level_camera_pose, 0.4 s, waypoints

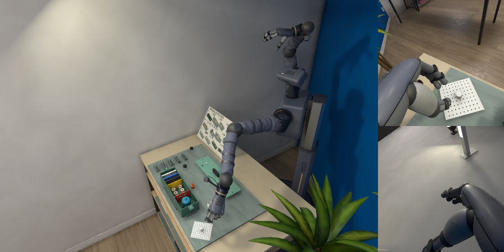R 490 393 1515, -62 73 29, -78 -60 -16, 96, tips 15 -12 123, 21 106 124, 4 106 125, -13 107 122, -28 104 102. L -1 1087 789, -42 90 6, 15 0 99, 25, tips 15 -27 124, 24 -67 126, 6 -67 126, -10 -40 66, -22 -39 59. Base. Camera 1219, -5 53 84, 100 10 0
R622598629438573529422440484096t500500500i500500500m500500500r500500500l500500500 L500772447458590506515500599025t500500500i500500500m500500500r500500500l500500500 B500500500

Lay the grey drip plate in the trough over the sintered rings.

R623598629 L488789445458591502505500600033t500503500i500497500m500497500r500500499
